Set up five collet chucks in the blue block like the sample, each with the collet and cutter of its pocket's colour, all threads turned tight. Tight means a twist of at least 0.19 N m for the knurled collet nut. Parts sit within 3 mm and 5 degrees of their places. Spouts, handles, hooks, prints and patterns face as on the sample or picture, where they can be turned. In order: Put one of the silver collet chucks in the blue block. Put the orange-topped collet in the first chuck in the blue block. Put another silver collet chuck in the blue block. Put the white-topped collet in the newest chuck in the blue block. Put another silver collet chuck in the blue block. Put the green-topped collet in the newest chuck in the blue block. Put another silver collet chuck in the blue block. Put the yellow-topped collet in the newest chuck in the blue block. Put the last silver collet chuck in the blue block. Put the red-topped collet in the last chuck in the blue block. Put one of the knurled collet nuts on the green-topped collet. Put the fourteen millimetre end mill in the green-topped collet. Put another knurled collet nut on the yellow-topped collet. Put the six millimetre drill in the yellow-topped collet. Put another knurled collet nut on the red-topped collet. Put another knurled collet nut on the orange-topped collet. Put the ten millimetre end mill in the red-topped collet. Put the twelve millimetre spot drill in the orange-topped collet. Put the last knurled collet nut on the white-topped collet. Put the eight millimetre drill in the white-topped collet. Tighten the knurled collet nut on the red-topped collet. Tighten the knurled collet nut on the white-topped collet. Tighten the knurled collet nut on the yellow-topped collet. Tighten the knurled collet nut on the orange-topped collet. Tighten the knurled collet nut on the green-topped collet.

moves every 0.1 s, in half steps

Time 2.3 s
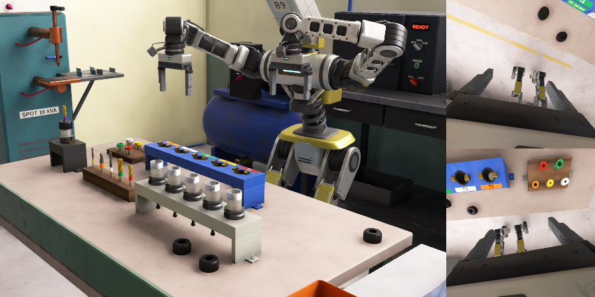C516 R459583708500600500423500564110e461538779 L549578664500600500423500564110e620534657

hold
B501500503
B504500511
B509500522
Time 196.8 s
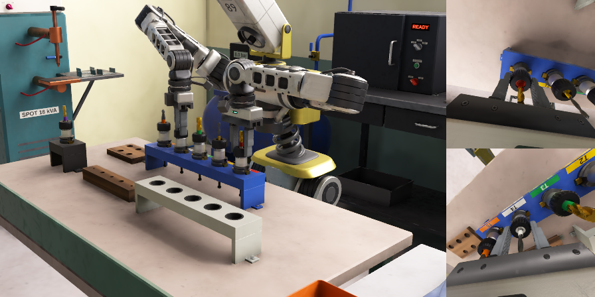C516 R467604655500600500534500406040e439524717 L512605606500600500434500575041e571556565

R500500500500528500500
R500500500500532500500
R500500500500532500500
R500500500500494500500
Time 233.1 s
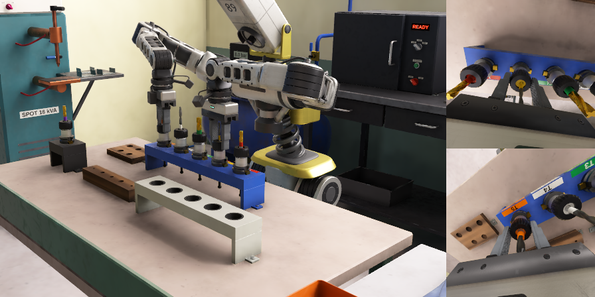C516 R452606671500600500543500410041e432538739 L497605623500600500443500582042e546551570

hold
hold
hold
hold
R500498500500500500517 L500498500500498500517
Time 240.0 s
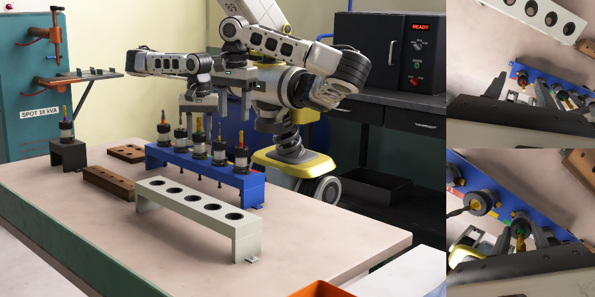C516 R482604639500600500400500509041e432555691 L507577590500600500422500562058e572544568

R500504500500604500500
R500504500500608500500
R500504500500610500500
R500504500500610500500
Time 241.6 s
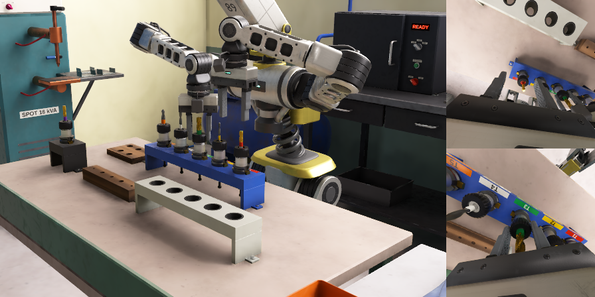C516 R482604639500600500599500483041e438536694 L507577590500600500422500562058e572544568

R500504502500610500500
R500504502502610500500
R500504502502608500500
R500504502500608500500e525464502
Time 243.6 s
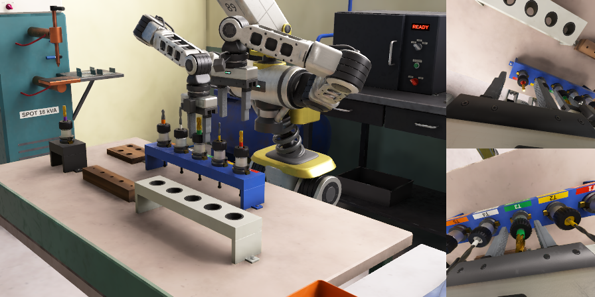C516 R482605639500600500574500432054e441530695 L507577590500600500422500562058e572544568

R500500500500394500500
R500500500500396500500
R500500500500396500500
R500502500500394500500
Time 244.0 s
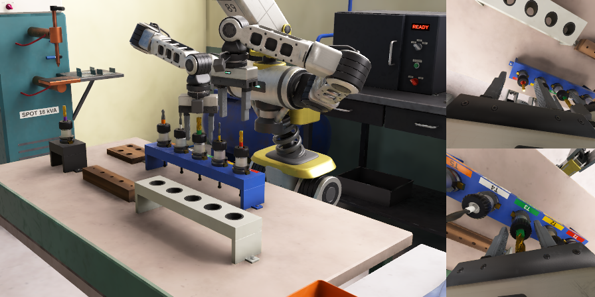C516 R482604639500600500600500503054e438536694 L507577590500600500422500562058e572544568

R500502500500394500500e489522496
R500500500500394500500
R502500500500394500500
R500500500500394500500
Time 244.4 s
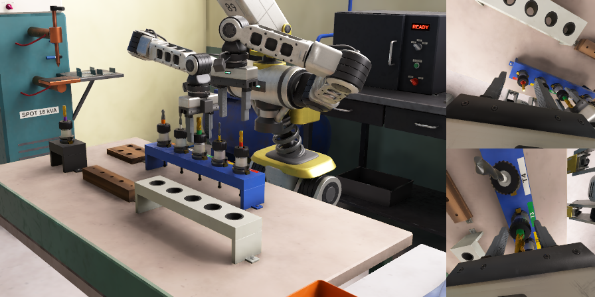C516 R482605639500600500569500573054e435542693 L507577590500600500422500562058e572544568

R500500500500394500500
R500500500500394500500
R500500500500396500500e495518497
R500500500500396500500
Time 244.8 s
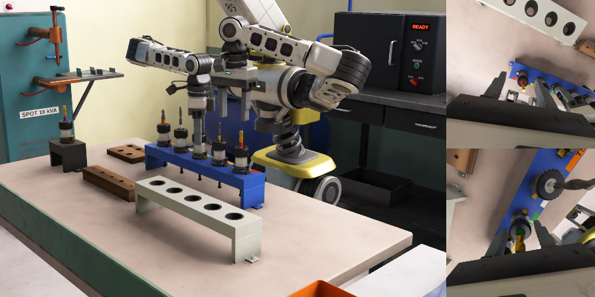C516 R482605639500600500499500600054e434547693 L507577590500600500422500562058e572544568

R500500500500394500500
R500500500500394500500
R500502500500394500500e497516497
R500502500500394500500
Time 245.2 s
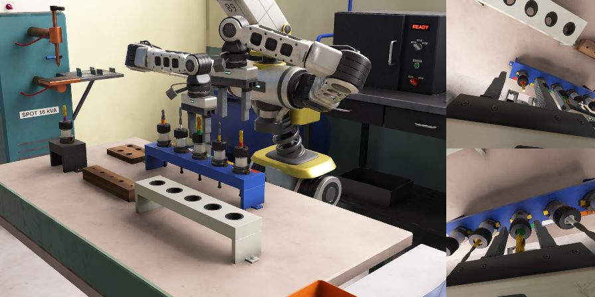C516 R482605639500600500429500570054e433551692 L507577590500600500422500562058e572544568

R500500500500394500500
R500500500500394500500
R500500500500406502500
R500500500500424500500
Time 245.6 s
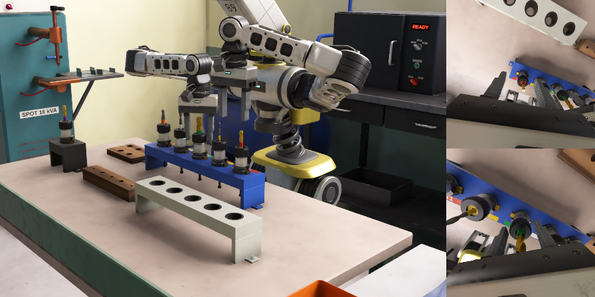C516 R482605639500600500400500506054e432555691 L507577590500600500422500562058e572544568

R500500500500448500460
R500500500500472500460
R500500500500488500460
R500500500500496500490
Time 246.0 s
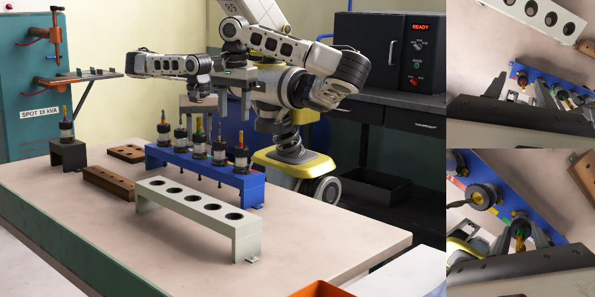C516 R482605639500600500401500486041e432557691 L507577590500600500422500562058e572544568

R500500500500498500490
R500500500500500500490
hold
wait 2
R500500500500524500500e502486501
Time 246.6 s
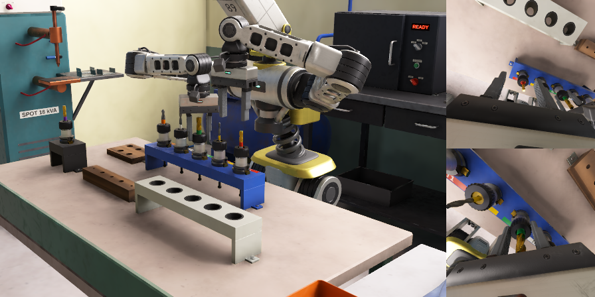C516 R482605639500600500401500486041e432557691 L507577590500600500422500562058e572544568

R500500500500552500500
R500500500500578500500
R500500500500596500500
R500500500500606500500
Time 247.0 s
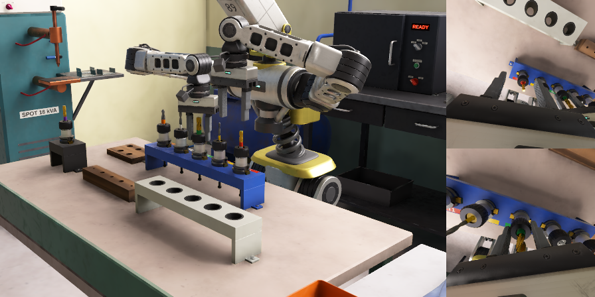C516 R482605639500600500407500537041e432553691 L507577590500600500422500562058e572544568

R500500500500608500500
R500500500500608500500e505478503
R500500500500606500500
R500500500500606500500
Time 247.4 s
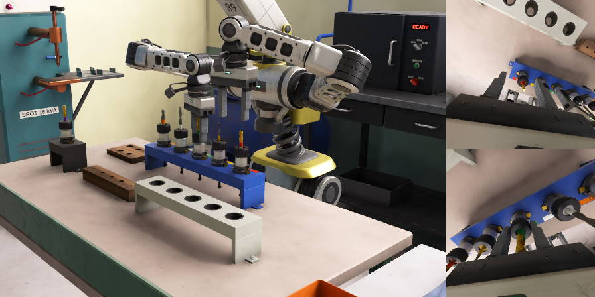C516 R482605639500600500461500592041e433549692 L507577590500600500422500562058e572544568

R500500500500608500500
R500500500500608500500e507474504
R500500500500608500500
R500500500500608500500
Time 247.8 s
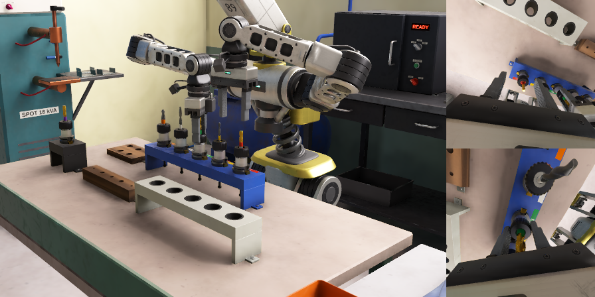C516 R482605639500600500538500592041e434545693 L507577590500600500422500562058e572544568

R500500500500606500500
R500500502500606500500
R500500502500608500500e512470506
R500500502500608500500
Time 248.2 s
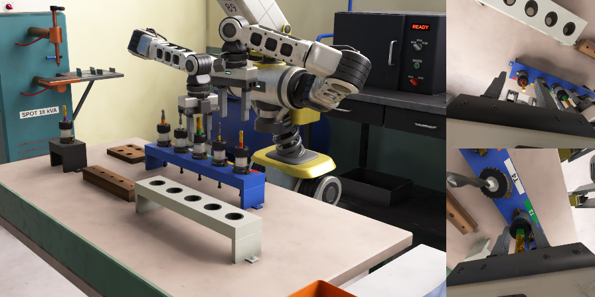C516 R482605639500600500592500538041e436540694 L507577590500600500422500562058e572544568

R500500500500608500500
R500500500500606500500
R500500500500606500500
R500500500500608500500e517468504
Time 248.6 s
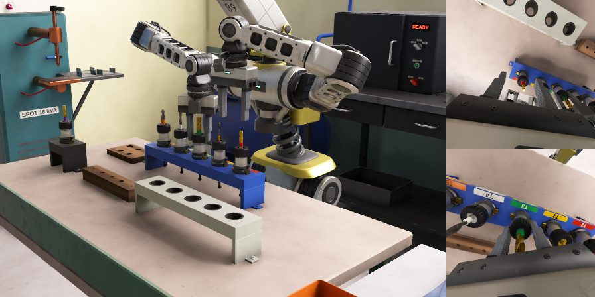C516 R482605639500600500592500462041e439534695 L507577590500600500422500562058e572544568

R502500500500608500500
R502500500500608500500
R500500500500608500500
R500500500500606500500
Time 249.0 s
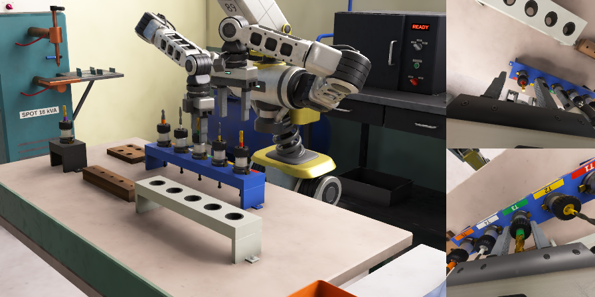C516 R482605639500600500537500407041e443528695 L506577590500600500422500562058e572544568

R502500500500604500500e527464502
R502500500500588500500
R502500500500566500513
R500500500500534500500
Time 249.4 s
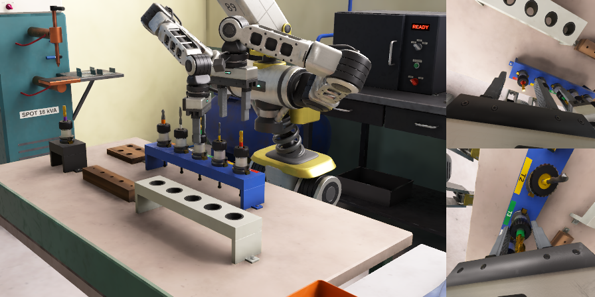C516 R482605639500600500474500403054e448522696 L507577590500600500422500562058e572544568

hold
R500500500500496500500
R500500500500490500500
R500500500500472500500
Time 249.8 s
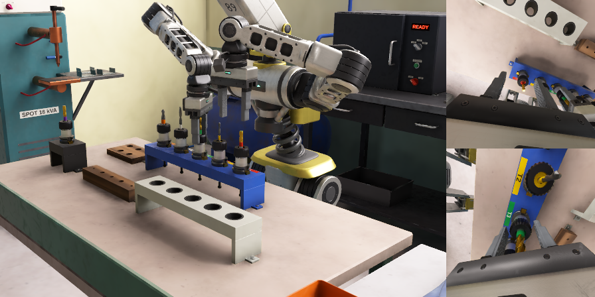C516 R482605639500600500473500404054e448521696 L507577590500600500422500562058e572544568

R500500500500450500500
R500500500500426500500
R500500500500406500500
R500500500500396500500
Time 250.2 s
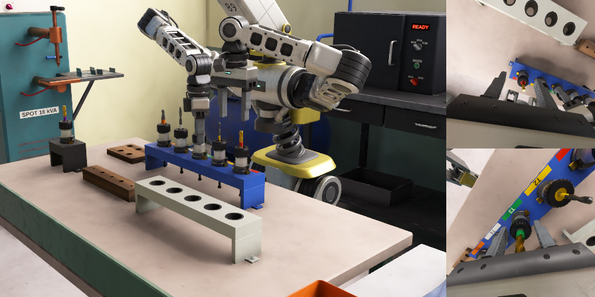C516 R482605639500600500524500403054e444526695 L507577590500600500422500562058e572544568

R500500498500394500500
R500500498500394500500
R500502500500394500500e485526497
R500500502500396500500
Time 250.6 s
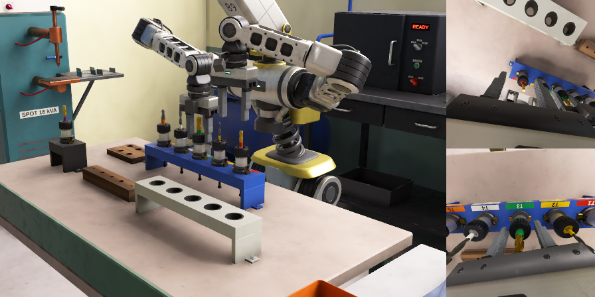C516 R482605639500600500585500448054e439533694 L507577590500600500422500562058e572544568

R500500500500396500500
R498500500500394500500
R498500500500394500500
R500500500500394500500
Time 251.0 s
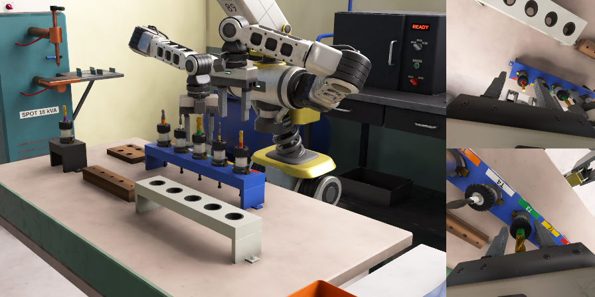C516 R482605639500600500597500522054e436539694 L507577590500600500422500562058e572544568

R502500500500394500500e493520496
R500500500500394500500
R500500500500394500500
R500502500500394500500
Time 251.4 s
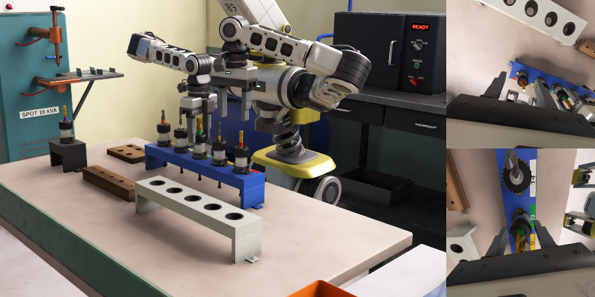C516 R482605639500600500554500584054e434544693 L507577590500600500422500562058e572544568

R500500500500396500500
R500500500500396500500e495518497
R500500500500394500500
R500500500500394500500
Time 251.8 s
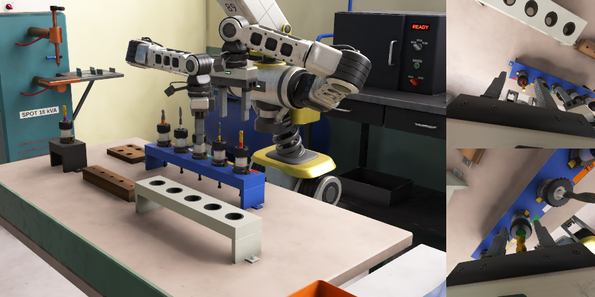C516 R482605639500600500479500598054e433549692 L507577590500600500422500562058e572544568

R500502500500394500500
R500500500500394500500e499512496
R500500500500394500500
R500500500500394500500
